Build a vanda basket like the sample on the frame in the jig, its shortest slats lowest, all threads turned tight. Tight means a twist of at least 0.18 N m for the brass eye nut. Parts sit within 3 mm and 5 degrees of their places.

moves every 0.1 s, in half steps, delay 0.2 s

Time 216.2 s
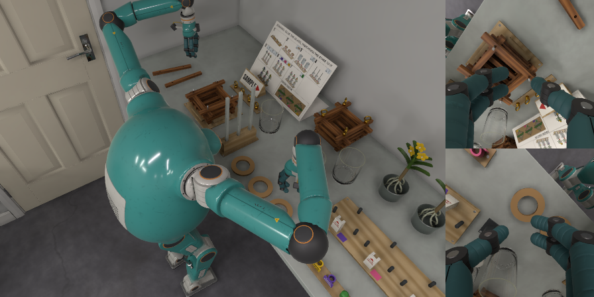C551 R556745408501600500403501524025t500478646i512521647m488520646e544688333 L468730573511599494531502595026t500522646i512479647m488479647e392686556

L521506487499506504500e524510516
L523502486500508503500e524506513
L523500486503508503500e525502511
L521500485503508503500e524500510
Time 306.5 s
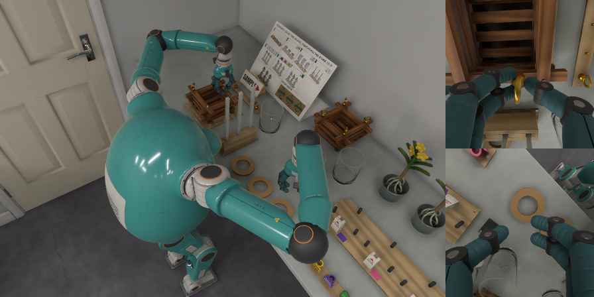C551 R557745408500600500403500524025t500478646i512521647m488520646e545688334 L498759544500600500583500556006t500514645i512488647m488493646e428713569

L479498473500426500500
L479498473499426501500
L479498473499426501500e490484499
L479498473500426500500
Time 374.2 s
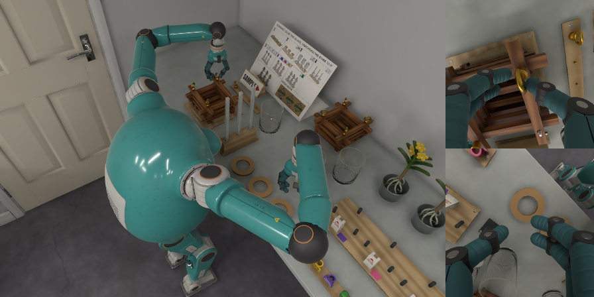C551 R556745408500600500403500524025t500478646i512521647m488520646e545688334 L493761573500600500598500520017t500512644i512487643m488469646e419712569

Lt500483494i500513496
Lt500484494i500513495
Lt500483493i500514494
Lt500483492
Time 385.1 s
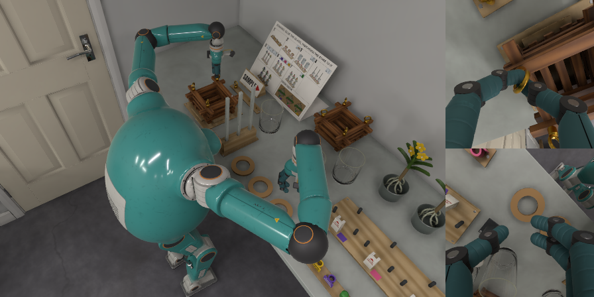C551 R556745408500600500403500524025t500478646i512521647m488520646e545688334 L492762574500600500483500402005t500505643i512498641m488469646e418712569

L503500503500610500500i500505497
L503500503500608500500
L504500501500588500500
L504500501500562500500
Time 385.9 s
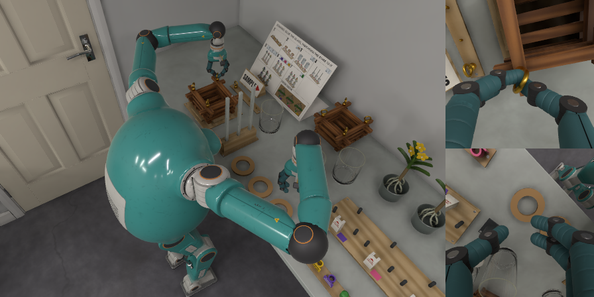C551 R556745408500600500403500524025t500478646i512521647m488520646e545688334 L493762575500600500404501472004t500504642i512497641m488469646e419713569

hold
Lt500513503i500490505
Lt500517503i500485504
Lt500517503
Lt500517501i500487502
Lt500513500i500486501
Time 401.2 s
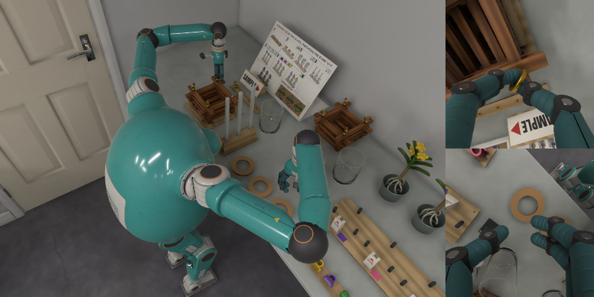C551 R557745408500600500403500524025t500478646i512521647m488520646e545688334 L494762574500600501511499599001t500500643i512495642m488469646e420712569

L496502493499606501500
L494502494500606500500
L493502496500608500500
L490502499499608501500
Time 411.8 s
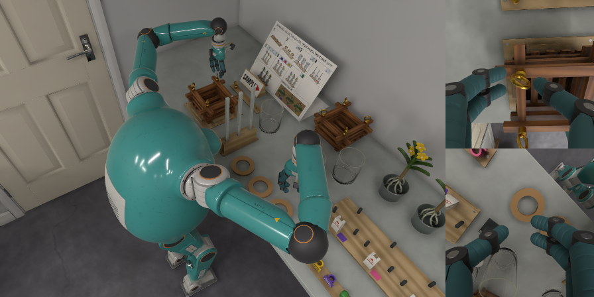C551 R556745408500600500403500524025t500478646i512521647m488520646e545688334 L494753575500600500544500410033t500525645i512476646m488475646e421709569

L498478516500486500500t500498500i500502500m500502500
L498498524499476501500t500487496i500510497m500510497
L497514537500464500500t500496499i500503499m500503499
L497526545500456500500t500491497i500508498m500507498
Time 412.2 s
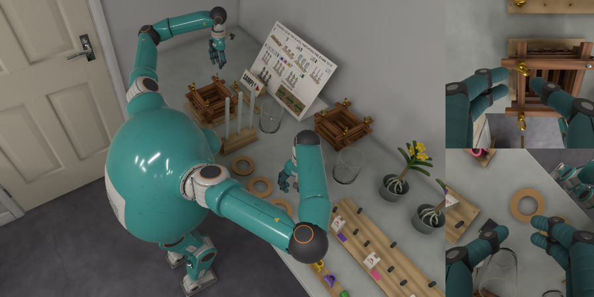C551 R556745408500600500403500524025t500478646i512521647m488520646e545688334 L494746577500600500552500414024t500521645i512480646m488479646e422707569

L495538552501446501500t500506503i500496502m500496502
L500546554501438501500
L510550550501434501500
L521550538503432500500
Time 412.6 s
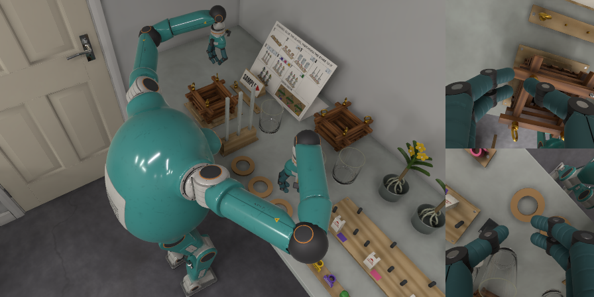C551 R556745408500600500403500524025t500478646i512521647m488520646e545688334 L493752587500600499579500438015t500516644i512484646m488483645e423710569

L531552523503432500500
L541550513503432500500t500501500
L548550503500432500500
L551548498500434500500
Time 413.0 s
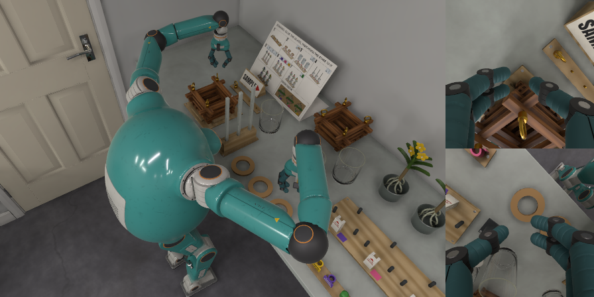C551 R556745408500600500403500524025t500478646i512521647m488520646e545688334 L498763594500600500599500485022t500520646i512481647m488481647e431716569

L550542493503440500500
L545536492503448500500
L537530492503460500500
L530524490500468500500
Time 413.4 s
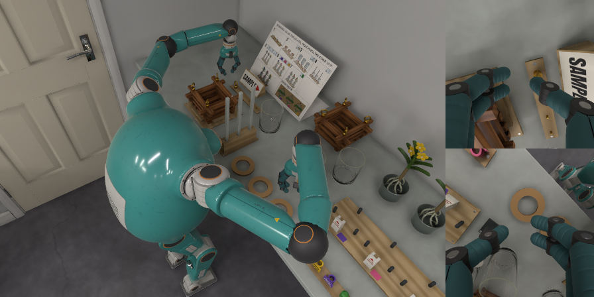C551 R557745408500600500403500524025t500478646i512521647m488520646e545688334 L509773594500600500595500532023t500521646i512481647m488481647e441722567

L521516493500478500500
L511508497500488500500
L504504499
L501502499500498500500
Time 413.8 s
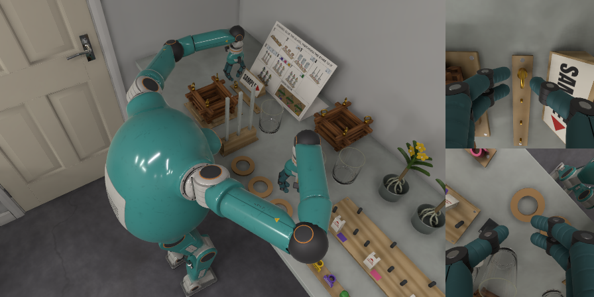C551 R557745408500600500403500524025t500478646i512521647m488520646e545688334 L515777592500600500586500551023t500521646i512481647m488481647e446724566

hold
hold
L506506494501502499500
L510514490501504499500
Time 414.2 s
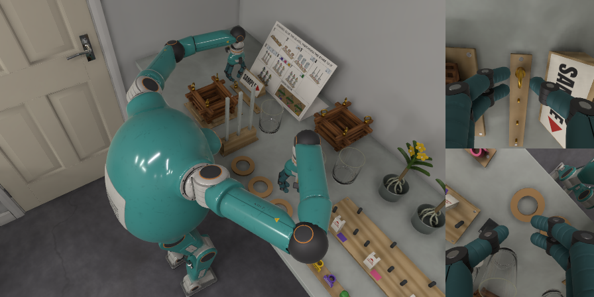C551 R556745408500600500403500524025t500478646i512521647m488520646e545688334 L515778592500600500585500552023t500521646i512481647m488481647e446724566

L509528489
L507540493500502500500
L503542497
L501534499
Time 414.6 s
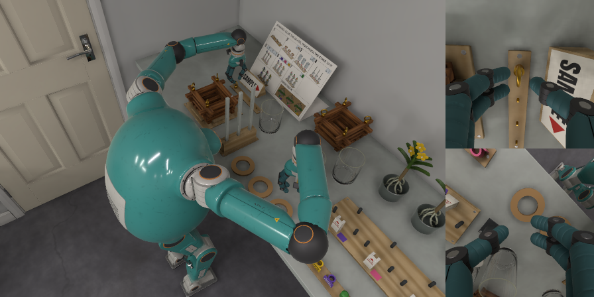C551 R556745408500600500403500524025t500478646i512521647m488520646e545688334 L517782590500600500586500551023t500521646i512481647m488481647e447727566

L500524500
L500516500
hold
hold
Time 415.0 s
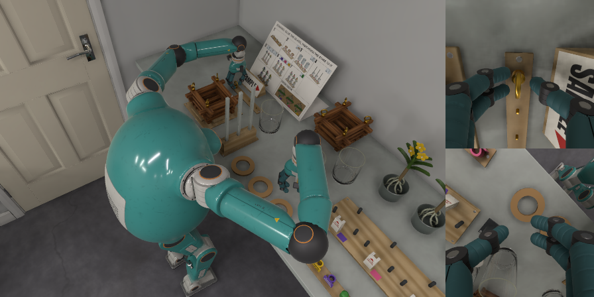C551 R556745408500600500403500524025t500478646i512521647m488520646e545688334 L518789590500600500586500551023t500521646i512481647m488481647e447729565

hold
L499504501t500494500i500505500m500505500
L499508501
L500506500t500494500i500505500m500505500
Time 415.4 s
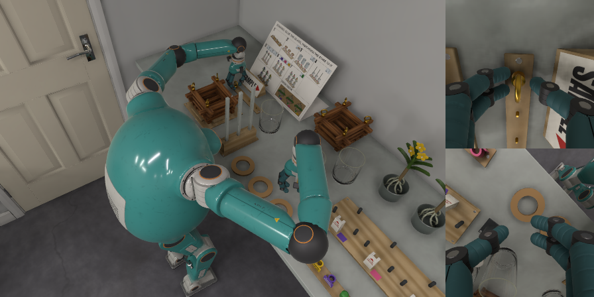C551 R556745408500600500403500524025t500478646i512521647m488520646e545688334 L517789590500600500586500551021t500519646i512482647m488481647e447730565

Lt500494500i500505500m500505500
Lt500494500i500505500m500505500
Lt500499499i500505500m500505500
Lt500496498i500502499m500501499
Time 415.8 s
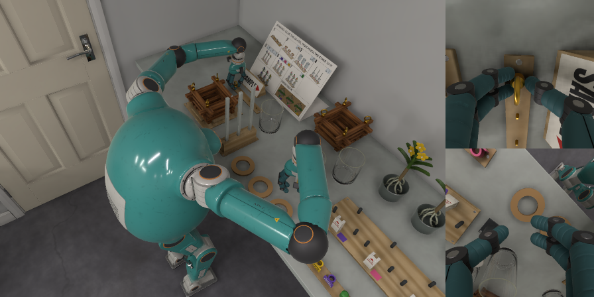C551 R556745408500600500403500524025t500478646i512521647m488520646e545688334 L518790590500600500586500551010t500514647i512487647m488487647e447730565

Lt500493497i500503498m500503498
Lt500490496i500504498m500504498
hold
hold
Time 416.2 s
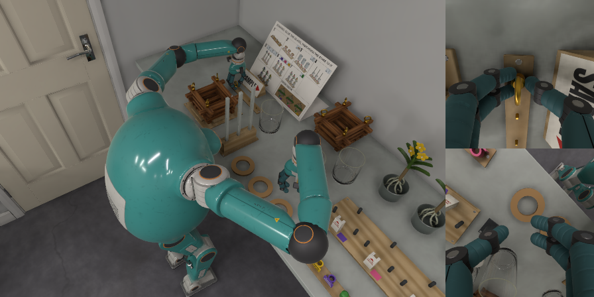C551 R557745408500600500403500524025t500478646i512521647m488520646e545688334 L518790590500600500586499551008t500514646i512488646m488488646e447730565

hold
L499488499
L500476497
L503470494500494500500
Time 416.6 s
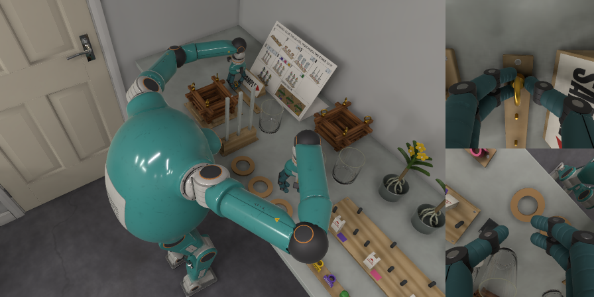C551 R557745408500600500403500524025t500478646i512521647m488520646e545688334 L518790590500600500586500551007t500513646i512489646m488488646e447730565

L509472489500486500500
L517476480500478500500
L524478470500468500500
L530478459500456500500
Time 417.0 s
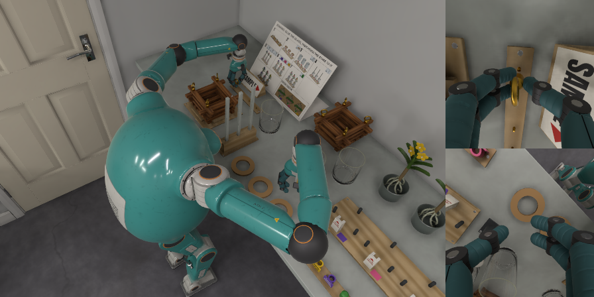C551 R556745408500600500403500524025t500478646i512521647m488520646e545688334 L519784587500600500581500559007t500512645i512488646m488488646e448727565

L536472451500448500500t500494498i500505498m500505498
L537468444501440501500
L533466439501432501500
L519464439500428500500
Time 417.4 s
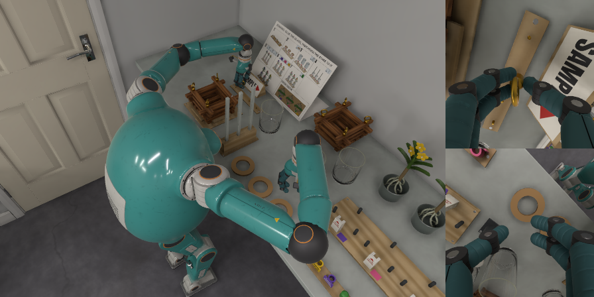C551 R556745408500600500403500524025t500478646i512521647m488520646e545688334 L526778577500600500553500585007t500512645i512488646m488488646e453727564

L503464441500428500500
L489462443500428500500
L479462445500428500500e480476511
L469464446499430499500e472468514
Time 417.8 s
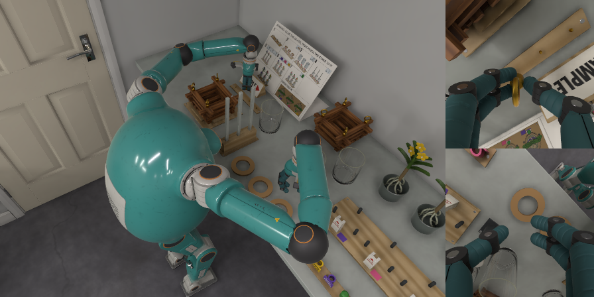C551 R556745408500600500403500524025t500478646i512521647m488520646e545688334 L528770564500600501503499600007t500512646i512488646m488488646e454725563

L464464446499432499500e466462514
L461466452499436501500e469468511
L461472457499444501500
L468478467499456501500
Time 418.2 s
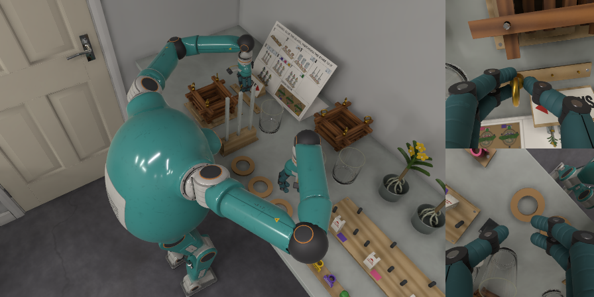C551 R556745408500600500403500524025t500478646i512521647m488520646e545688334 L520762553500600501454500589007t500512646i512488646m488488646e448718566

L473482476499466501500
L482488484499476501500
L489494489500486500500e489484503
hold
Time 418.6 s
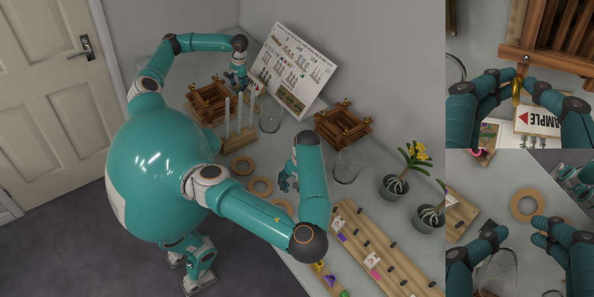C551 R556745408500600500403500524025t500478646i512521647m488520646e545688334 L514758547500600500432500573007t500512646i512488646m488488646e444716567

hold
hold
L493502501
L487506501
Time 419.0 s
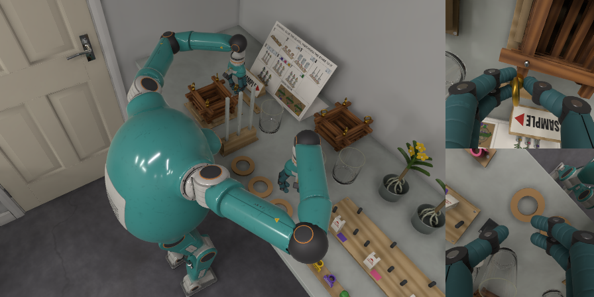C551 R556745408500600500403500524025t500478646i512521647m488520646e545688334 L513758546500600501430500572007t500512646i512488646m488488646e443714568

L483510500
L480512500
L484514501
L493516501
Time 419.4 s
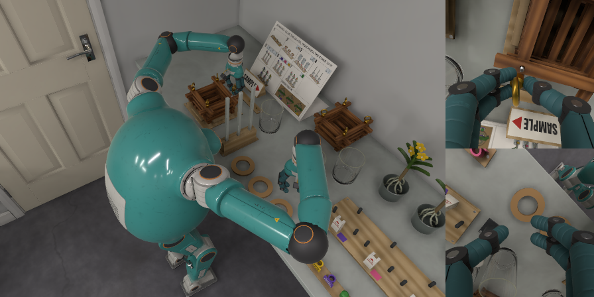C551 R556745408500600500403500524025t500478646i512521647m488520646e545688334 L510760546500600501430500572007t500512646i512488646m488488646e440715568

L497514500
L500508500
L500504500
L501504499
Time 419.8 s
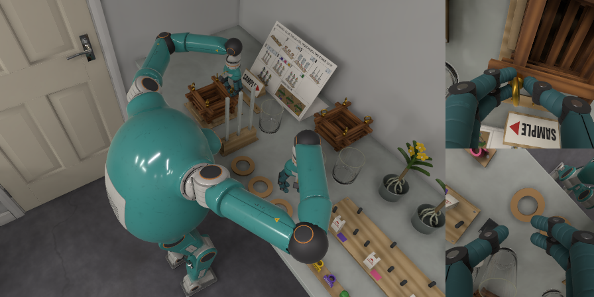C551 R556745408500600500403500524025t500478646i512521647m488520646e545688334 L509763546500600500430500572007t500512646i512488646m488488646e438716568

L501504501
hold
L499502501
L497502500
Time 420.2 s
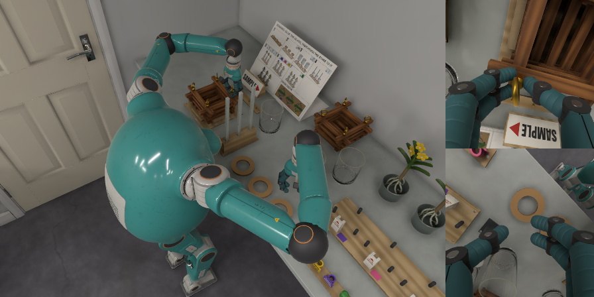C551 R556745408500600500403500524025t500478646i512521647m488520646e545688334 L509764547500600500430500572007t500512646i512488646m488488646e438716568

L497502500
L499504499
L500504497t500496499i500503499m500504499
L501504499
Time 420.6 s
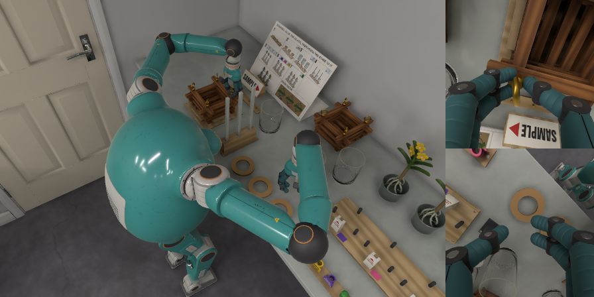C551 R557745408500600500403500524025t500478646i512521647m488520646e545688334 L509764547500600500430500572007t500512646i512488646m488488646e438716568

L501502501
L500502503t500495498
hold
L497504503
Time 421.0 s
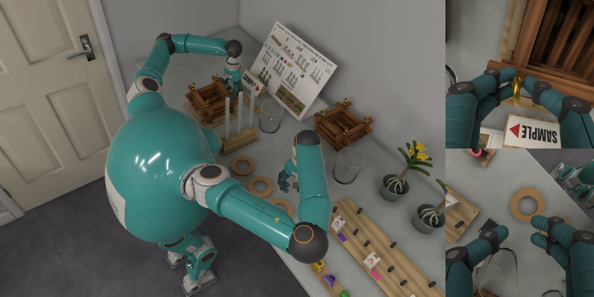C551 R556745408500600500403500524025t500478646i512521647m488520646e545688334 L509765546500600500431500572007t500512646i512488646m488488646e438717568

L499504501i500504499m500505498
L500502500t500494498m500504499
Lt500493497i500505498
hold
Lm500505498
hold
L500502500500504500500
L500500500500524500500
L501500501500548500500
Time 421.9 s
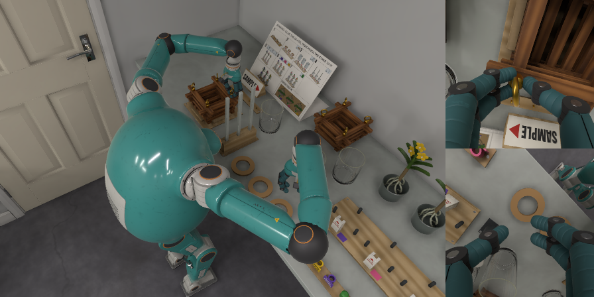C551 R556745408500600500403500524025t500478646i512521647m488520646e545688334 L509765547500600500431500572006t500511645i512488646m488488646e438717568

L501500501499578501500t500494498i500504499m500504499
L501500501497602500500t500496498m500503499
L503500500499612499500i500504499
L503500500500616500500
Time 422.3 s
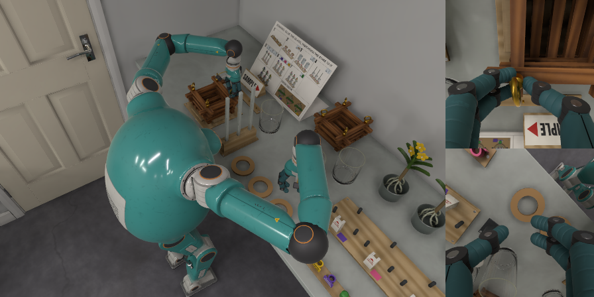C551 R557745408500600500403500524025t500478646i512521647m488520646e545688334 L509765547500600500468500595006t500511645i512488646m488488646e438717568

L501500499500616500500
L501500499500616500500
L501500499500614500500
L501500499500614500500t500494498i500505498
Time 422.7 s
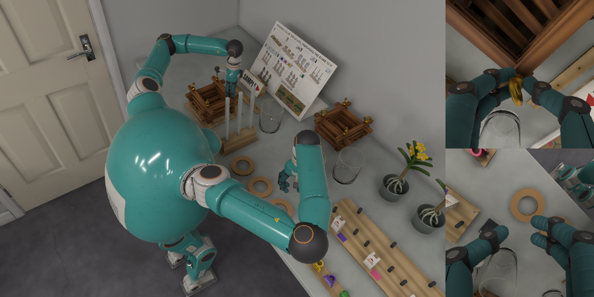C551 R557745408500600500403500524025t500478646i512521647m488520646e545688334 L510765547500600500551500586006t500512645i512488647m488488646e439717568

L501500499499616499500t500495499i500504499m500502500
L500500497499616499500
L500500497500614500500t500495498m500502499
L500500497500614500500
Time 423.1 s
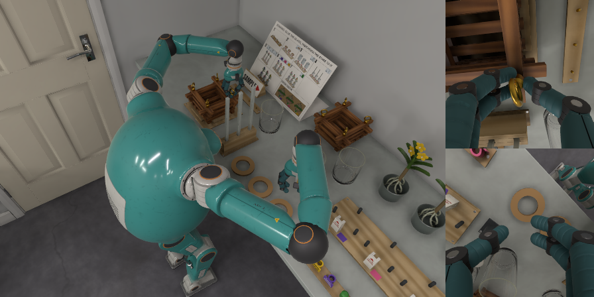C551 R557745408500600500403500524025t500478646i512521647m488520646e545688334 L510765546500600500599500517006t500511646i512488647m488488646e439718568

L499500499500614500500
L497500497499616499500
L496500499499616499500
L497500500500616500500
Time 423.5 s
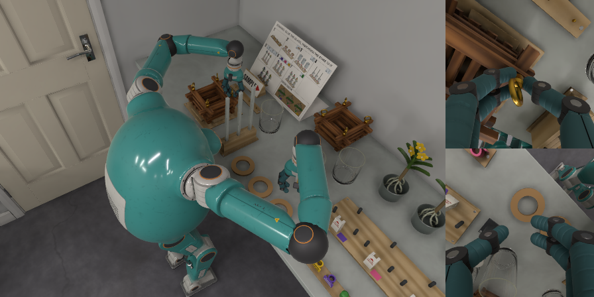C551 R557745408500600500403500524025t500478646i512521647m488520646e545688334 L510765545500600500578500437006t500512646i512488647m488488646e440718568

L497500500500614500500t500494498i500505498m500503499
L497500500500614500500t500493497
L496500501499614499500
L496500501500616500500i500505498
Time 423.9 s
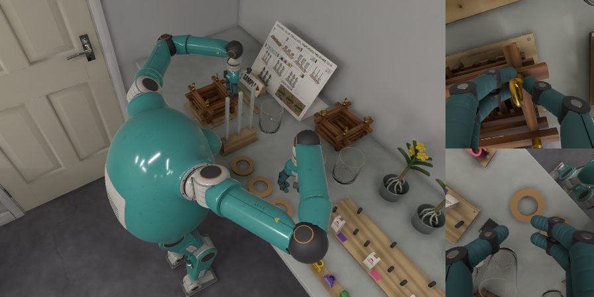C551 R556745408500600500403500524025t500478646i512521647m488520646e545688334 L509765545500600500503500400006t500512646i512488647m488488646e439718568

L497500503500616500500
L497500503499616501500
L499500504499616501500
L499500504500612500500
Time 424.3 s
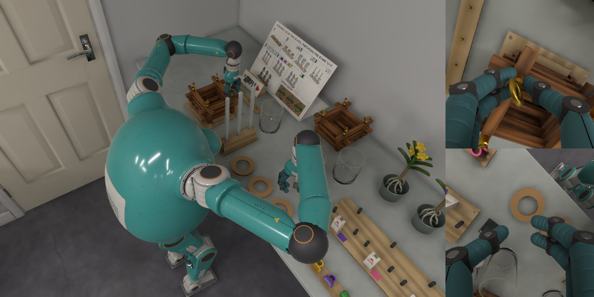C551 R557745408500600500403500524025t500478646i512521647m488520646e545688334 L509765545500600500426500433006t500511645i512488647m488488646e438718568

L500500503499590499500
L500500503500566500500
L499500501500536500500
L500500500
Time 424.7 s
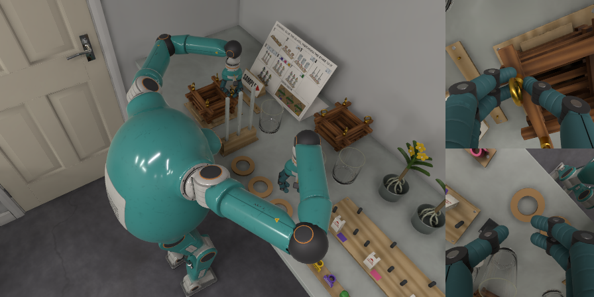C551 R556745408500600500403500524025t500478646i512521647m488520646e545688334 L508765546500600500400500500006t500511645i512488647m488488646e438718568

hold
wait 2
Lt500497499i500503499m500502500
Lt500499500i500500501m500501500
L500498500t500502500i500498500m500498500
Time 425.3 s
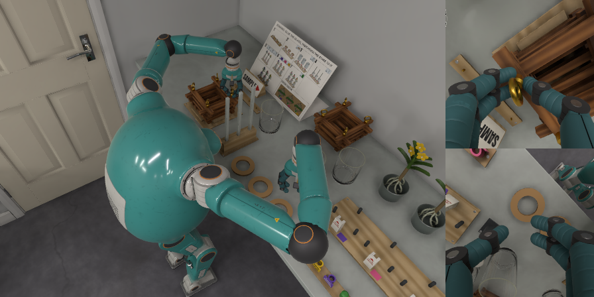C551 R556745408500600500403500524025t500478646i512521647m488520646e545688334 L508765546500600500400500510008t500512646i512487647m488488647e438718568

Lt500503500i500497500m500497500
L500500500t500504499i500496499m500496499
Lm500496500
Lt500503500i500498500m500498500
hold
Lt500502500
Lt500504500i500498500m500497500
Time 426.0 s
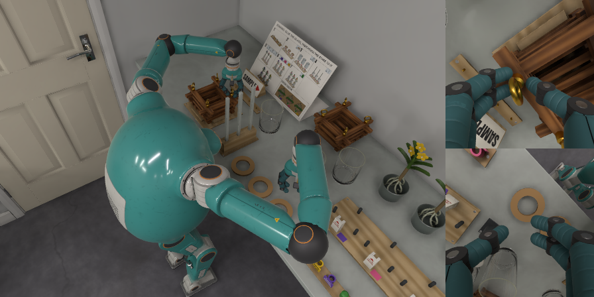C551 R556745408500600500403500524025t500478646i512521647m488520646e545688334 L508765546500600500400500510017t500517645i512483647m488484646e438718568

hold
Lt500504500i500498499m500497500
Lt500504500i500498499m500497500
Lt500504500i500497500m500497500
Lt500505500i500496500m500496500
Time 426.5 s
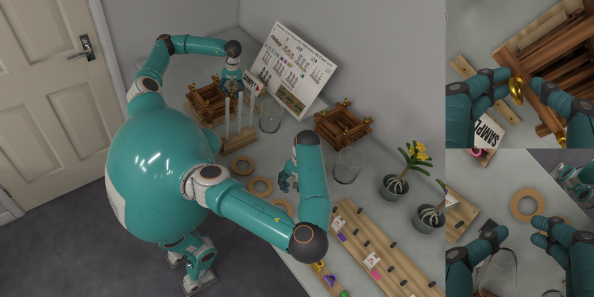C551 R556745408500600500403500524025t500478646i512521647m488520646e545688334 L508765546500600500400500510024t500522645i512481646m488480646e438718568

Lt500505500i500496500m500496500
Lt500505500i500496500m500496500
Lt500505500i500496500m500496500
Lt500504500i500495500m500496500
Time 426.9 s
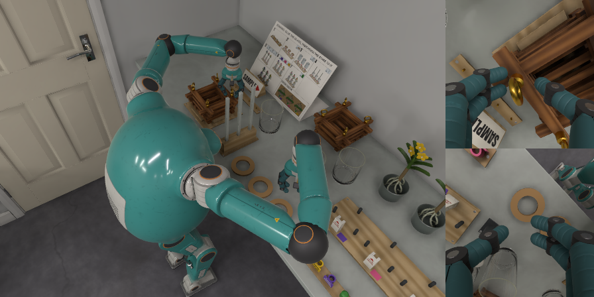C551 R556745408500600500403500524025t500478646i512521647m488520646e545688334 L508765546500600500400500510034t500528645i512477646m488476646e438718568

Lt500503500i500495500m500496500
Li500495500m500496500
Lm500497500
L500500500500498500500m500498500
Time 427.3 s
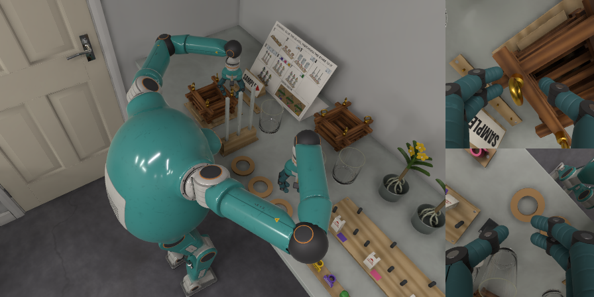C551 R556745408500600500403500524025t500478646i512521647m488520646e545688334 L508765546500600500400500510044t500532645i512471646m488471646e438718568

L501498501500478500500e500492500
L500498503500454500500
L500496503500428500500
L499498501500406500500
